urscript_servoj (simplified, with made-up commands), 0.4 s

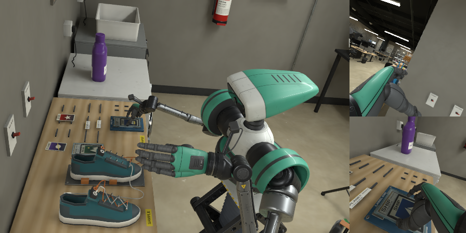R joints -23 34 44 116 10 -81 91, 316 -638 34, 42 -11 -90, -22 -98 2, 44, tips 18 6 125, 17 86 126, 7 45 63, -10 43 56, -22 42 51. L joints 55 43 2 127 55 -70 79, 494 195 510, 54 -80 -28, -82 -42 -39, 96, tips 15 12 123, 21 -106 124, 4 -106 125, -13 -107 122, -28 -104 102. Torso joints 254. Base. Camera 782 865 1062, -37 -77 -53, -93 35 15
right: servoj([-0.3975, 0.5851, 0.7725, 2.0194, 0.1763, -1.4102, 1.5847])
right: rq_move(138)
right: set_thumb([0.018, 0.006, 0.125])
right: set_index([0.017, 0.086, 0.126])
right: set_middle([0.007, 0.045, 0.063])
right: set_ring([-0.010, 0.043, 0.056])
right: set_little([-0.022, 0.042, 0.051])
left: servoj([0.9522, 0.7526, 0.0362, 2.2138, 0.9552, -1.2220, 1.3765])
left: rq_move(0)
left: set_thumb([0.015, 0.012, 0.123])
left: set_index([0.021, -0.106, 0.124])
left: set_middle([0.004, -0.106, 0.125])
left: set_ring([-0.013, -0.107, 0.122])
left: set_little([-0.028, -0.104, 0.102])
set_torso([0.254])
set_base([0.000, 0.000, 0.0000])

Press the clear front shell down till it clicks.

right: servoj([-0.3954, 0.5725, 0.7423, 1.9800, 0.1595, -1.3776, 1.5932])
right: rq_move(178)
right: set_thumb([0.016, 0.016, 0.125])
right: set_index([0.016, 0.075, 0.125])
right: set_ring([-0.010, 0.042, 0.057])
right: set_little([-0.021, 0.042, 0.051])
left: servoj([0.9512, 0.7523, 0.0364, 2.2141, 0.9549, -1.2216, 1.3764])
set_base([0.000, 0.000, 0.0004])
